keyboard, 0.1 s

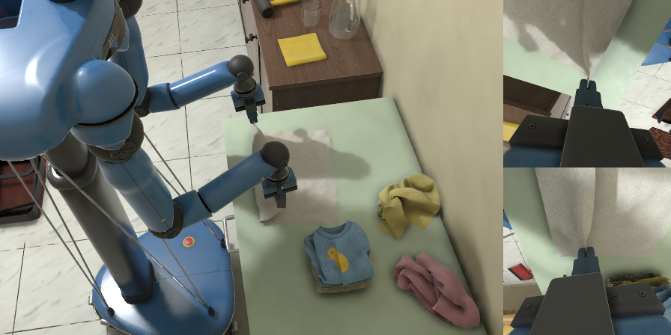R 22 1307 819, 6 100 1, 96 -6 28, 2. L -55 1280 1119, 11 99 2, -97 11 -23, 2. Base. Camera 2172, -4 81 58, 100 5 0

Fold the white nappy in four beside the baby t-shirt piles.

R> d3 r6 s2 e1 l1 x2 L> d14 r4 e1 x2
